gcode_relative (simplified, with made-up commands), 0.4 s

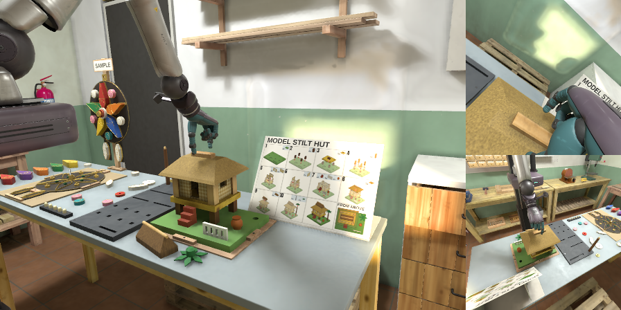R 565 -75 239, 3 0 -100, 100 -3 3, 45, tips 15 6 124, 15 87 125, 6 43 74, -10 40 64, -22 39 58. Base. Camera -244 -718 455, 82 53 -23, 54 -84 -4

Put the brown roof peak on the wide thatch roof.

G91 G1 X-76.3 Y24.3 Z-1.0 A0.0 B0.7 C-3.1 S44.6
M100 (middle) -0.2 0.0 1.0
M100 (ring) 0.1 0.2 2.3
